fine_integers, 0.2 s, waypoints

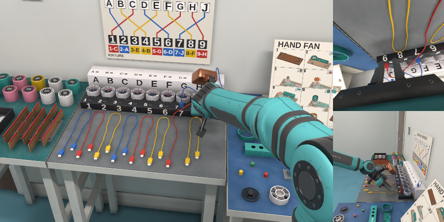R 682 -226 862, 54 -42 -73, 61 79 -1, 24. Base. Camera -111 387 1607, 70 -39 -59, -49 -87 0
68158,-22638,86162,7708,22920,-3133,2385,0,0,0

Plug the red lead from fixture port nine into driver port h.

66861,-18753,86272,8412,25074,-2195,2385,13,-23,4
